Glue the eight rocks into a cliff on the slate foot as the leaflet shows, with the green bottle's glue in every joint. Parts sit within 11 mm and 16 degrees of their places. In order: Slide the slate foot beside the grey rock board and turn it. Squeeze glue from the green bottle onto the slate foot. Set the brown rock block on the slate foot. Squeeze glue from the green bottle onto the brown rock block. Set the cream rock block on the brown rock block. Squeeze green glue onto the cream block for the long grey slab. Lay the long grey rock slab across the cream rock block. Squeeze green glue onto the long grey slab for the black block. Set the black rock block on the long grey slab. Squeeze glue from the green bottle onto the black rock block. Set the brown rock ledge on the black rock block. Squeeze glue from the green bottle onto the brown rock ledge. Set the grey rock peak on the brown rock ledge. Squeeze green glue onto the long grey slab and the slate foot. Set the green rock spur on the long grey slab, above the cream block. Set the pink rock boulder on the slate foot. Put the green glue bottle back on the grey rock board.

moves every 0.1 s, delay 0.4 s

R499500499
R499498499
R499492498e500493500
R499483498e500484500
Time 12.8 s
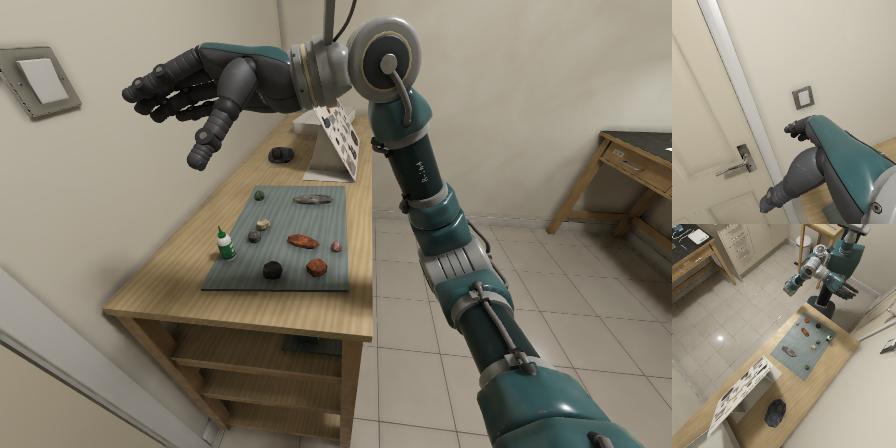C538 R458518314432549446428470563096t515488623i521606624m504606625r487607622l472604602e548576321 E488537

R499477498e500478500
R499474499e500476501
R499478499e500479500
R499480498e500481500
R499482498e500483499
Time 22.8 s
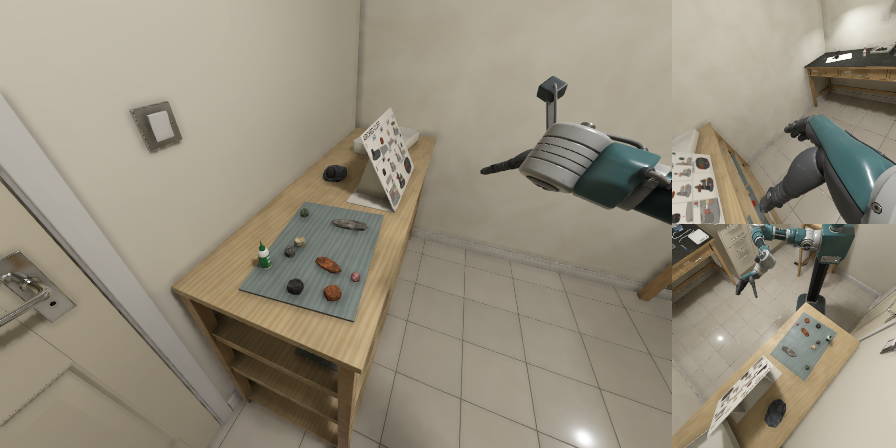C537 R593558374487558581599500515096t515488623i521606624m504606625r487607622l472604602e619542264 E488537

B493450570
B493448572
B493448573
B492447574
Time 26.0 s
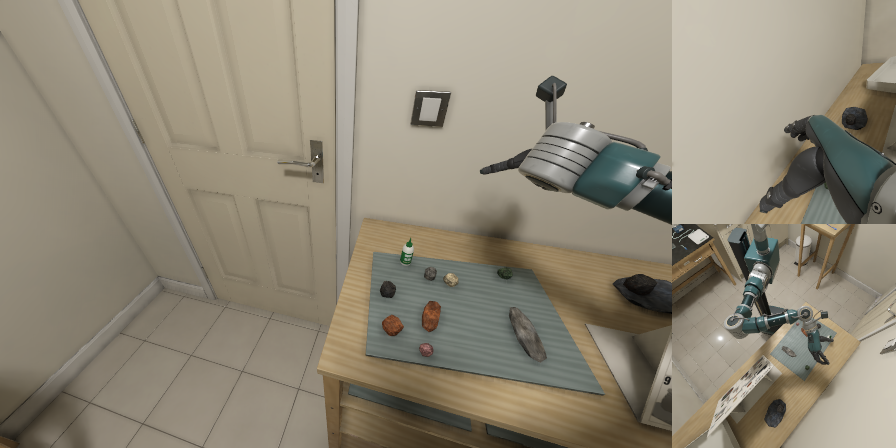C537 R592558374487558581599500515096t515488623i521606624m504606625r487607622l472604602e618541263 E488537

hold
hold
hold
E486501
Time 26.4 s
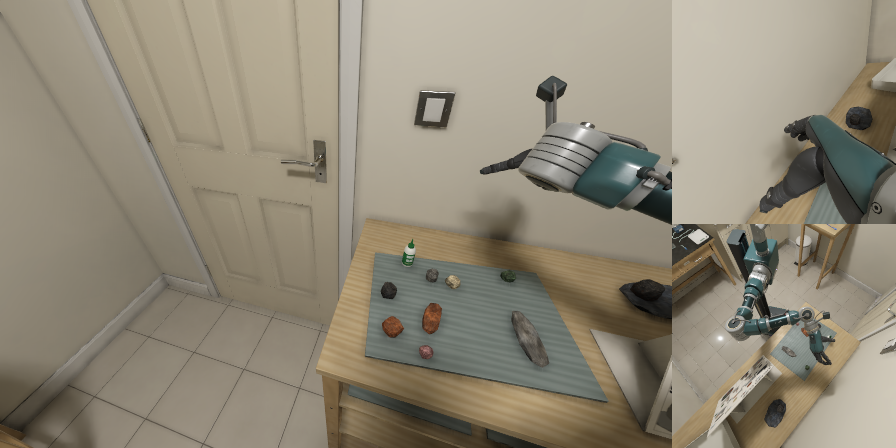C537 R593558374487558581599500515096t515488623i521606624m504606625r487607622l472604602e618541263 E488537

E460503
E425506
E395509
E377511
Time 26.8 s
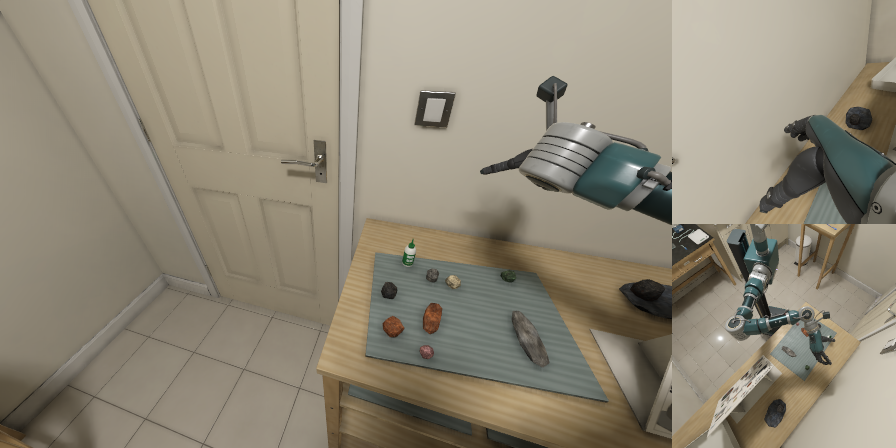C537 R593558374487558581599500516096t515488623i521606624m504606625r487607622l472604602e619542263 E488537

E376511
E392509
E424506
hold
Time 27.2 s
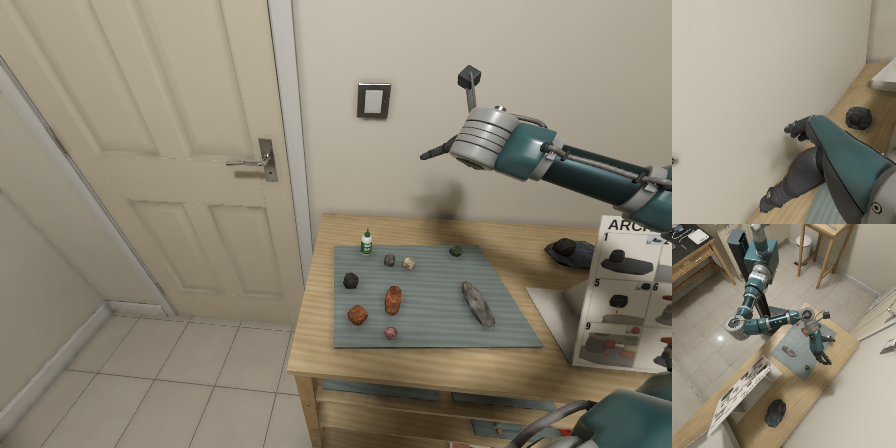C539 R553558393467558575592500540096t515488623i521606624m504606625r487607622l472604602e606541292 E474539

hold
hold
hold
hold
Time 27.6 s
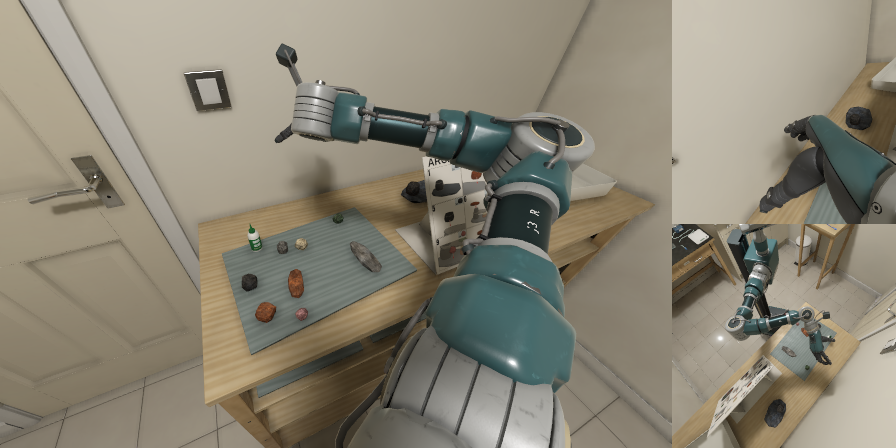C541 R471557399437558552563500578096t515488623i521606624m504606625r487607622l472604602e565540334 E446541

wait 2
R502499500
R508499506501503500500
R520501517501507500500
R534504528501511500500
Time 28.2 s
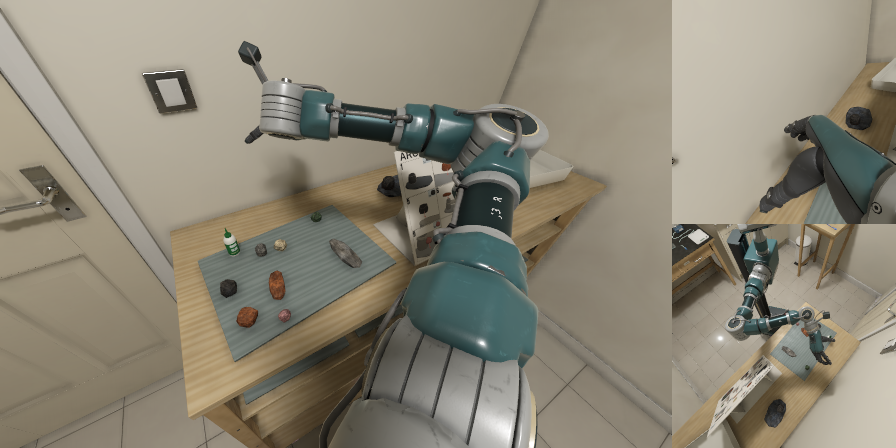C541 R461557397434558548558500581096t515488623i521606624m504606625r487607622l472604602e558540338 E443541

R545511536501514500500
R551520538500516499500
R551530535497517498500e499553499
R545537529495517497500e493551499
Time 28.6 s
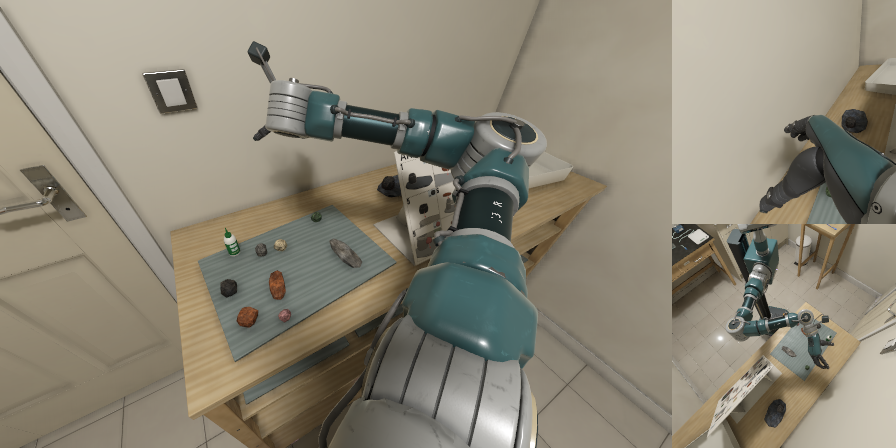C541 R467557403437557552564499577096t515488623i521606624m504606625r487607622l472604602e559543338 E443541

R535541521494515496500e489547498
R526541514493512496500e486541498
R517535507494509496500e486533498
R509524503496506497500e488522499
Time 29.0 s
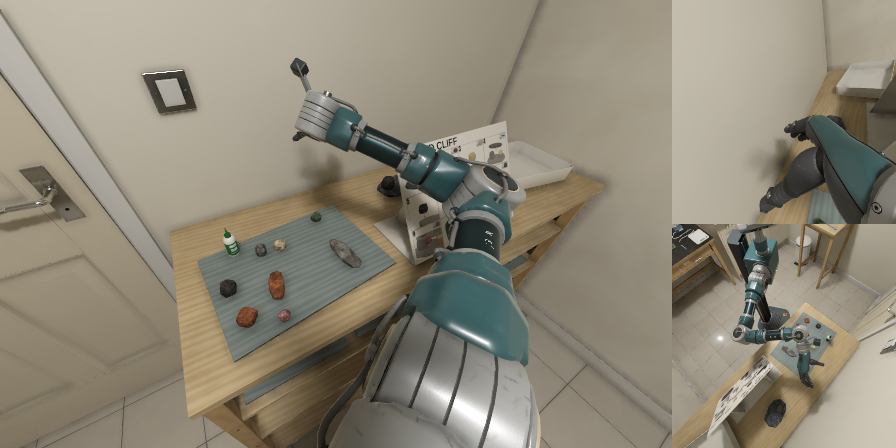C541 R488568419451560563579500561096t515488623i521606624m504606625r487607622l472604602e561563337 E443541

R504511500498503498500e494510499
hold
R501499498
hold
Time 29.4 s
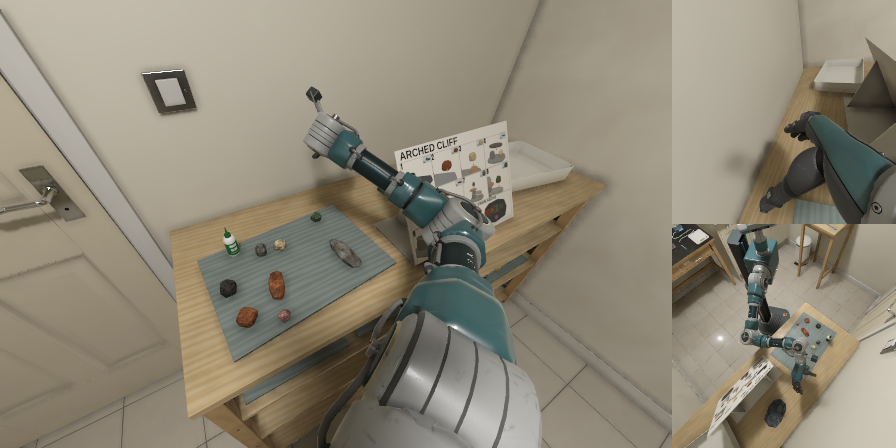C541 R498584425465569564588500548096t515488623i521606624m504606625r487607622l472604602e556580337 E443541

hold
Re496508499
Re487521498
Re481529496
Re478530495
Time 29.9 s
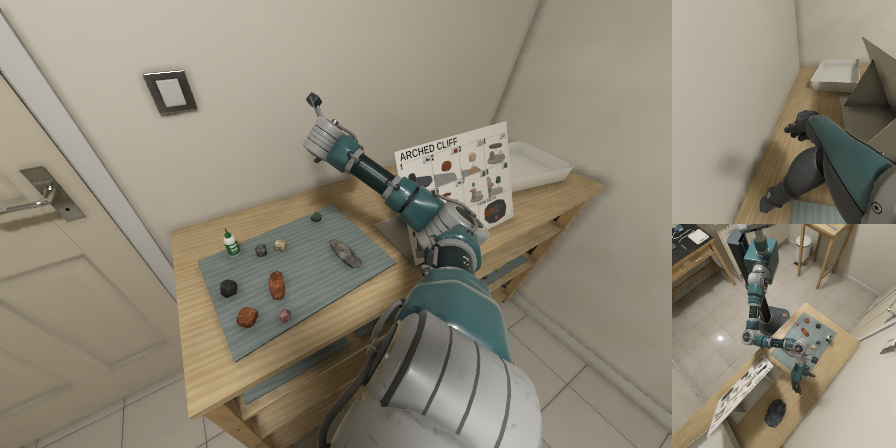C541 R499586425467570564589500546096t515488623i521606624m504606625r487607622l472604602e555583336 E443541

R501500499e476528495
Re475526494
Re482517496
R500499498
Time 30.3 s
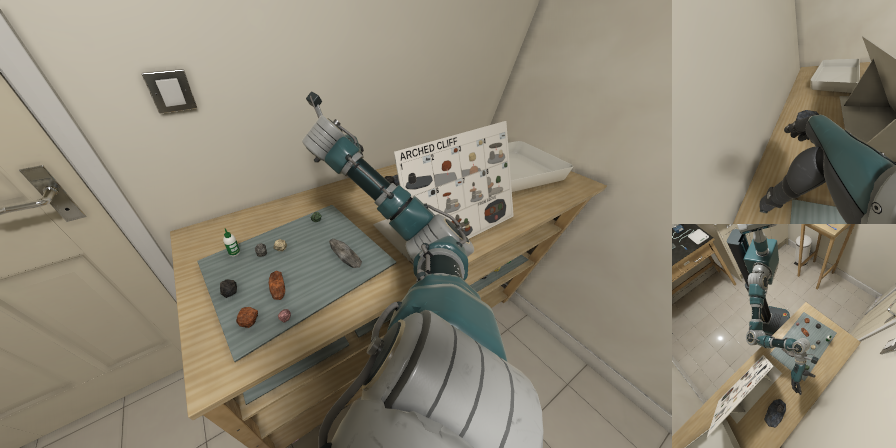C541 R499586425467570564589500546096t515488623i521606624m504606625r487607622l472604602e550590336 E443541

hold
hold
hold
hold
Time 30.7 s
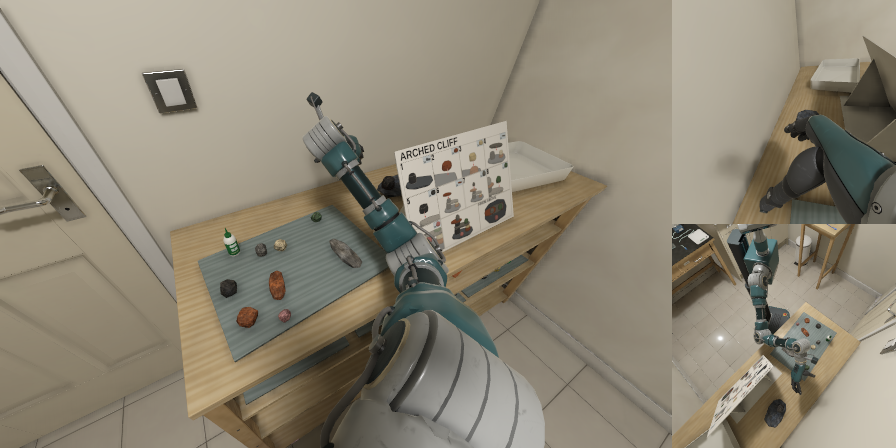C541 R499586425467570564589500546096t515488623i521606624m504606625r487607622l472604602e541600333 E443541

hold
Ri501500500m501500500r500484501l500495502
Ri502500500r500456492l502471507
Ri502500500m502500500r502438465l506442491
Rr503452448l507442463
Rr502478457l505467455
Rr501497480l501493467
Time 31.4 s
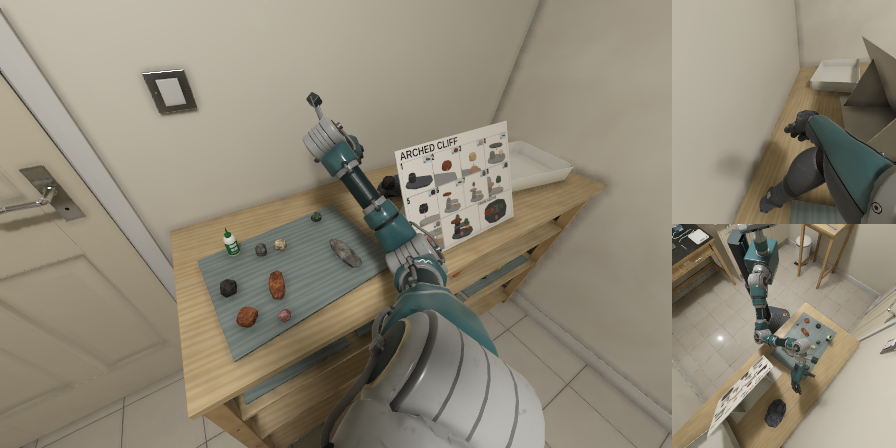C541 R499586425467570564589500546096t515488623i521606624m504606625r487603622l472603603e541600333 E443541

Rr500500495l500500489
R501499499t500501500i501495501m500498500r500501496l500500495
R508503501500504500500t500507501i501490501m500493500
R517509504500508500500t500511501i500486501m500488500
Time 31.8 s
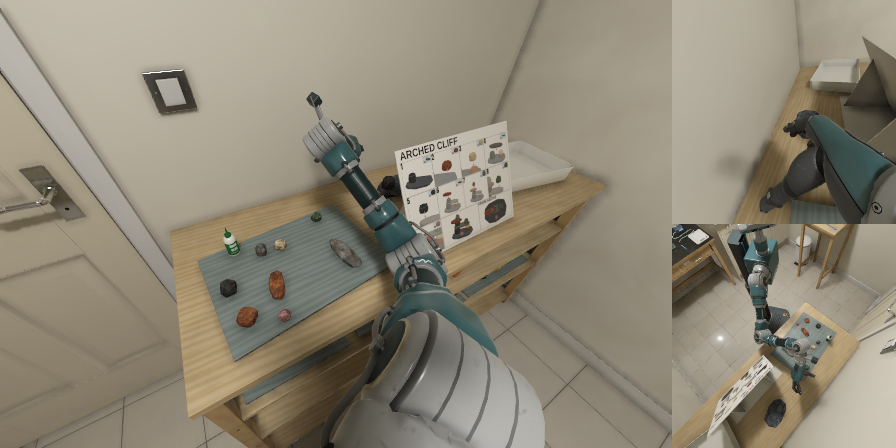C541 R499586425467570564589500546096t515488623i523606624m506606625r490539574l479538574e541600333 E443541

R525515507501512501500t500514501i500488500m500488500
R530518508501514501500t500511500i500496500m500489500
R532520509501515500500t500505500i500497500m500495500
R533520509501516499500t500502500m500499500
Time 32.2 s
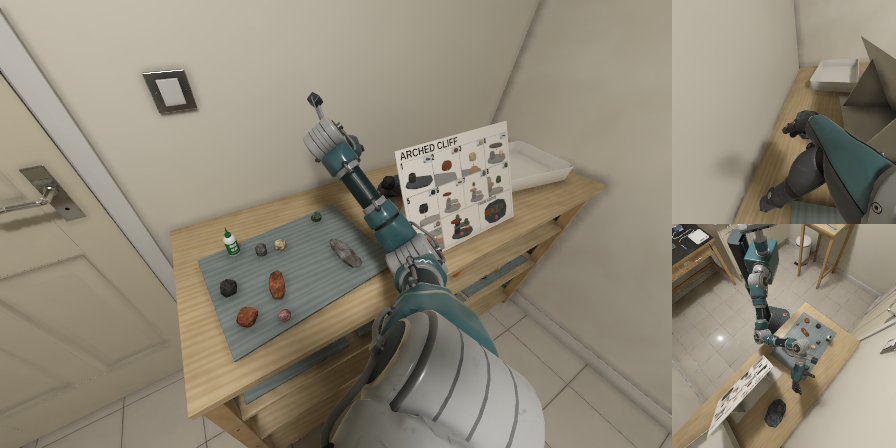C541 R500586426468570565590500544096t515490623i524600625m506604625r490540567l478539560e541600333 E443541

R532521509501517500500t500501500m500498500
R531521509501517500500e498499501
R531521509501516500500
R531521509501516500500
